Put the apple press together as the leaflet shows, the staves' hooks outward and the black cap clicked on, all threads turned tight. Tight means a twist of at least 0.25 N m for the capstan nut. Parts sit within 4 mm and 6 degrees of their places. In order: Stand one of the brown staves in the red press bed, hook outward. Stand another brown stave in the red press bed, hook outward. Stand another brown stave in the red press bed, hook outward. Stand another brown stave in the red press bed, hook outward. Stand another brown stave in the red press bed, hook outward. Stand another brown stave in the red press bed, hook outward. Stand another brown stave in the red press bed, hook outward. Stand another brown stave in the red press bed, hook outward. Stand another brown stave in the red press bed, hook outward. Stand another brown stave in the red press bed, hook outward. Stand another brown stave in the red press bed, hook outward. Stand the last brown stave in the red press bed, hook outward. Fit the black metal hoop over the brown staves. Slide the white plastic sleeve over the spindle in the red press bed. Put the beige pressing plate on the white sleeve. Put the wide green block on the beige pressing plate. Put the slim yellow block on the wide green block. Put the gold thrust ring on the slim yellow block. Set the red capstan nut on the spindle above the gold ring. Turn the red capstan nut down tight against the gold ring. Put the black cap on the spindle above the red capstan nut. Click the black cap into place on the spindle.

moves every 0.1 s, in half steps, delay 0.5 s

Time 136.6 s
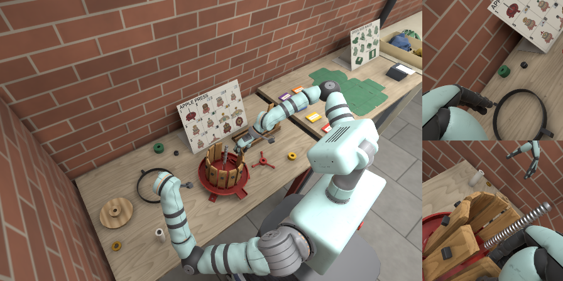C550 R541726421496600499407496464007t513528604i518547606m503548605e627653451 L460712366500600500543500410081t513510603i518411604m503410605e490722301

Rt500505499i499496499m500498499
Rt501500500i500499500m500499500
Rt500499500i500501500m500501500
Rt500499500i500502500m500502500
Rt500498500i500503500m500503500
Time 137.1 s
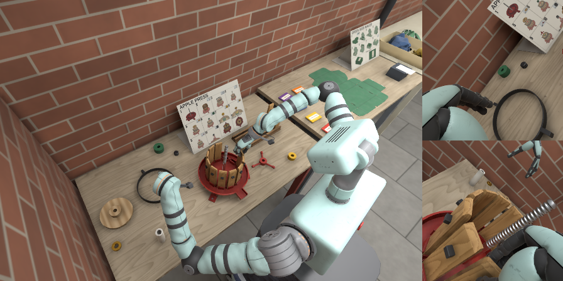C550 R541727421496600499407496464008t513527605i518548606m503548606e627654451 L460712366500600500543500410081t513510603i518411604m503410605e490722301

Rt500498500i500503500m500503500
Rt500493500i500509500m500508500
Rt500495500
Rt500497500
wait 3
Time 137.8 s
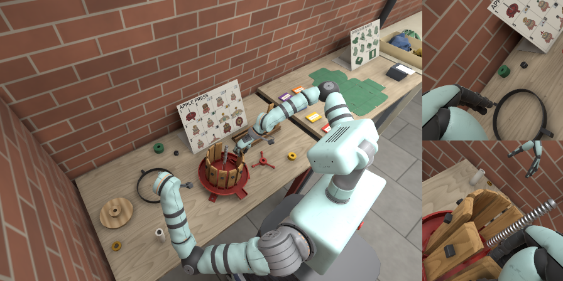C550 R541727421496600499407496464014t513525605i518551606m503551605e627654451 L460712366500600500543500410081t513510603i518411604m503410605e490722301

hold
hold
R501486499
R501460499
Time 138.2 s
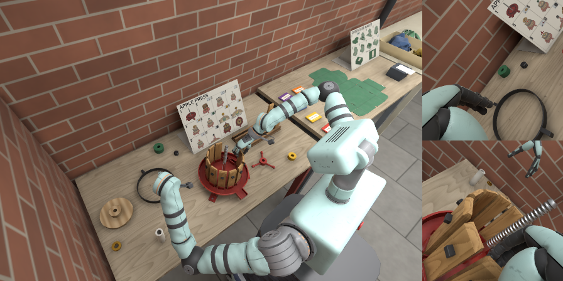C550 R541727421496600499407496464025t513521605i518558606m503558605e627654451 L460712366500600500543500410081t513510603i518411604m503410605e490722301

R509452505500504500500
R519462517500512500500
R534480539500524500500
R554498565500538500500
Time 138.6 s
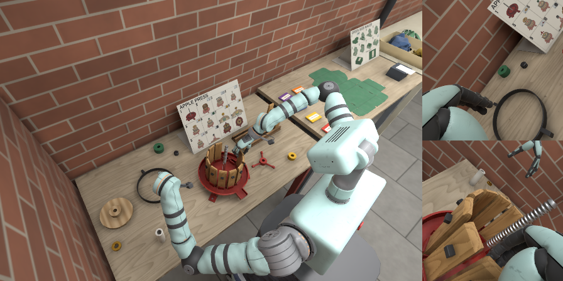C550 R541726421496600499407496464025t513521605i518558606m503558605e627653451 L460712366500600500543500410081t513510603i518411604m503410605e490722301

R569506582501546499500e577486492
R577510588500546497500e577494489
R577510591500542497500e579502488
R578512592500540497500e573508485
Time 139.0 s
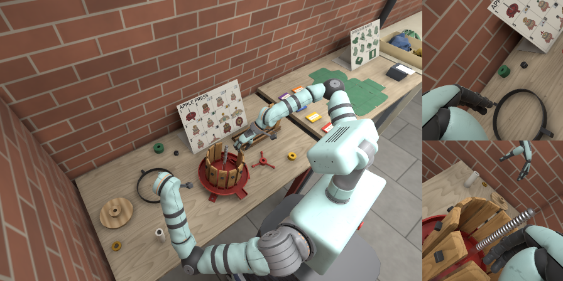C550 R543717424496600499405496470025t513521605i518558606m503558605e635649450 L459712366500600500543500410081t513510603i518411604m503410605e490722301

R578510592501540499500
R577510591501538499500
R578510592500536497500
R577508594500536497500
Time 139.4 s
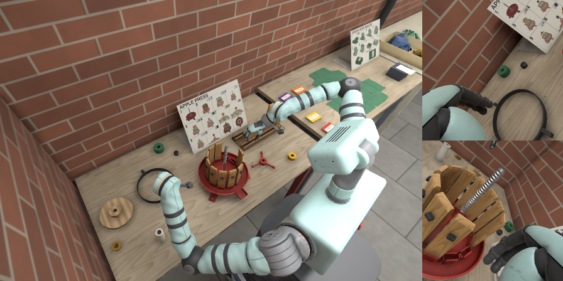C550 R558718443497600500400497503025t513521605i518558606m503558605e652648448 L460712366500600500543500410081t513510603i518411604m503410605e490722301

R575508593501536499500
R575510593501534499500
R575510593501536499500
R575510593501538499500e511500494
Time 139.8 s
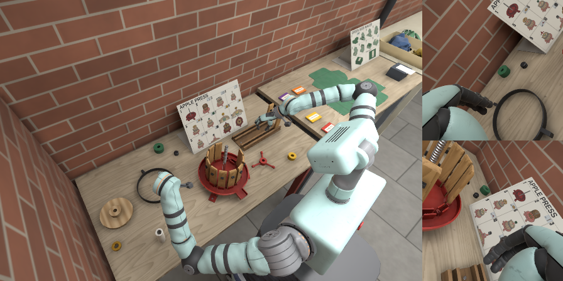C550 R575721463498600500405498532025t513521605i518558606m503558605e667651444 L460712366500600500543500410081t513510603i518411604m503410605e490722301

R568508586500538497500
R559508575500538497500
R542512555501532499500
R523516531501518499500
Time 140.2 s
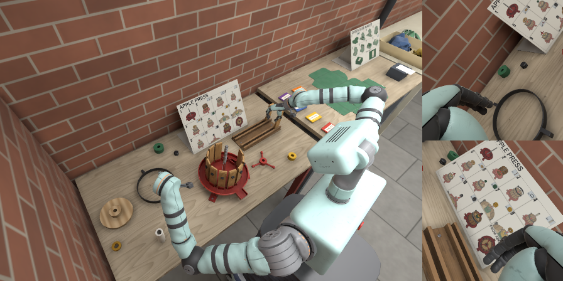C550 R592722484499600500417499556025t513521605i518558606m503558605e674653441 L460712366500600500543500410081t513510603i518411604m503410605e490722301

R509514514501508499500
hold
hold
hold
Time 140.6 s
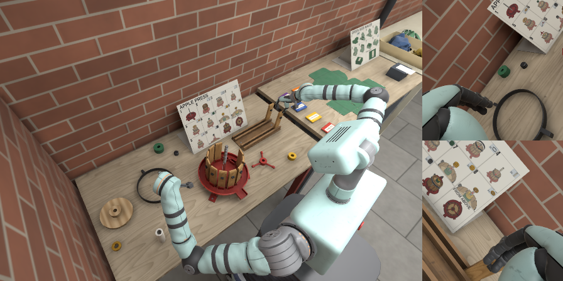C550 R606724502500600499436500577025t513521605i518558606m503558605e674653441 L460712366500600500543500410081t513510603i518411604m503410605e490722301

hold
hold
hold
R498500496
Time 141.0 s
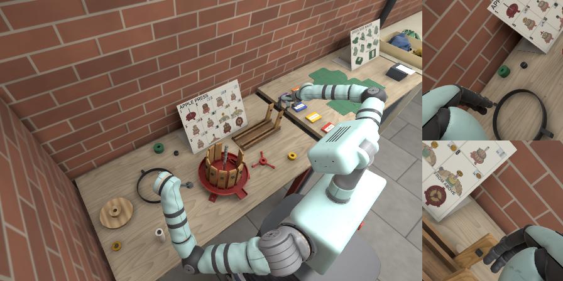C550 R608726505500600500441500581025t513521605i518558606m503558605e673654442 L460712366500600500543500410081t513510603i518411604m503410605e490722301

hold
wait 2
R501522499
R501544499t500502500i500497500m500499500
R501550499500502503500i500498500m500498500
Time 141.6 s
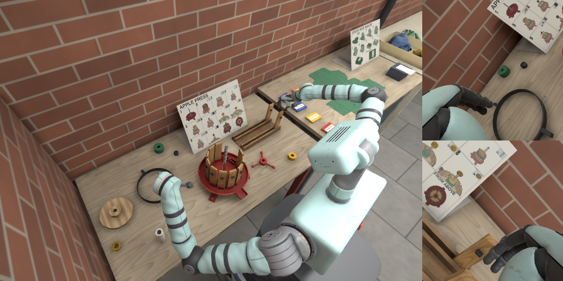C550 R608726505500600500441500581025t513521605i518558606m503558605e673654442 L460712366500600500543500410081t513510603i518411604m503410605e490722301

R501546499t500503500i500496500m500497500
R501528499500500500500t500505500i500493500m500494500
Rt500505500i500493500
Rt500505500i500492499m500494500
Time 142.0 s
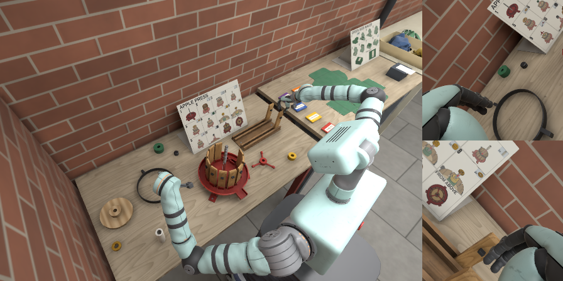C550 R608731505500600500441500581024t513521605i518558606m503558605e671655443 L460712366500600500543500410081t513510603i518411604m503410605e490722301

Rt500505500i500492499m500494500
Rt500505500i500493500m500494500
Rt500500499i500499500
Rt500506498i499497498m500499499
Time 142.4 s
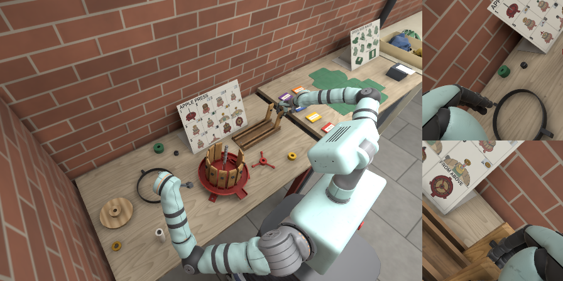C550 R608737505500600500441500581014t513526605i518551606m503552606e669657444 L460712366500600500543500410081t513510603i518411604m503410605e490722301

Rt501511496i499495497m500498498
Rt501514496i499493497
R501496499m501497498
R501476499i499492497
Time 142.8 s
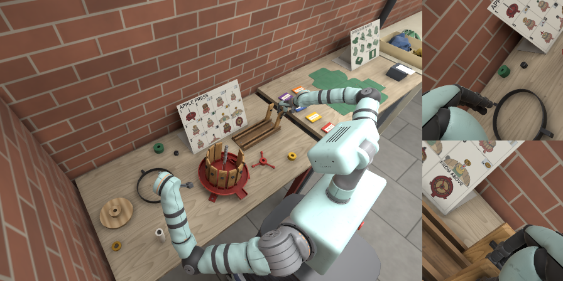C550 R608737505500600500441500581008t513526605i518547607m503547606e669656444 L460712366500600500543500410081t513510603i518411604m503410605e490722301

R498456496
R492452488500492500500
R480460477500484500500
R461474457500468500500
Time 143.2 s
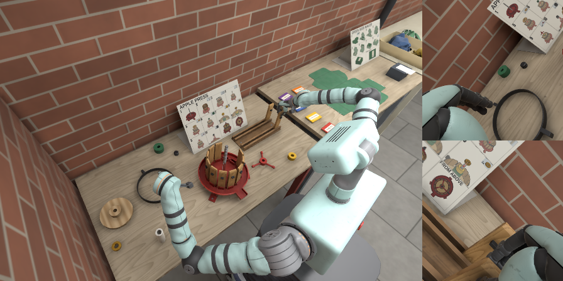C550 R608737505500600500441500581007t513528604i518547606m503548606e670656444 L460712366500600500543500410081t513510603i518411604m503410605e490722301

R442482439501454501500e494492500
R427486426501446501500e485490505
R421488417500442500500e478492510
R419488413499442501500
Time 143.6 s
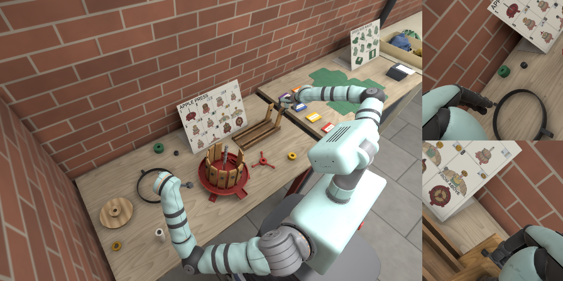C550 R606727502500600500437500577007t513528604i517547606m504548605e673654442 L460711366500600500543500410081t513510603i518411604m503410605e490722301

R418488415499444501500
R419488416499444501500
R418488415499444501500
R419488413499444501500
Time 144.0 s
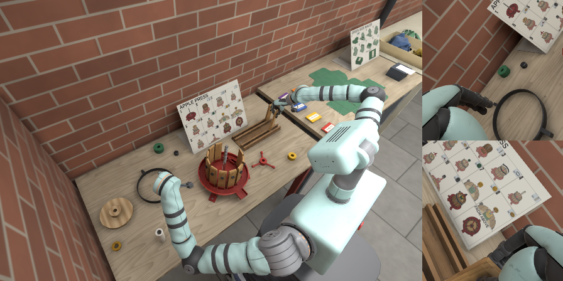C550 R591724488500600501412499548007t513528604i517547606m504548605e670653443 L460712366500600500543500410081t513510603i518411604m503410605e490722301

R421488415499444501500e433502520
R421488417500444503500
R419488416500444503500
R421490415499444501500
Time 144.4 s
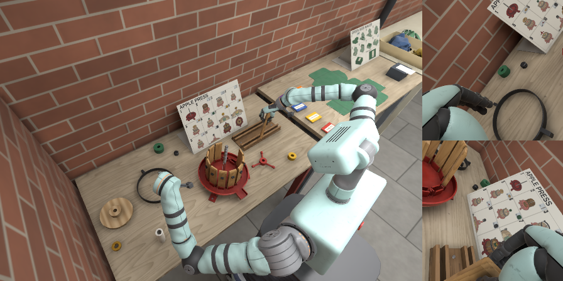C550 R573721470499600500400499508007t513528604i517547606m504548605e661653447 L460712366500600500543500410081t513510603i518411604m503410605e490722301

R422488419499446501500e407510507
R430488426500448500500e407514502
R440490435500452500500e414530500
R452498449499460501500e432534498
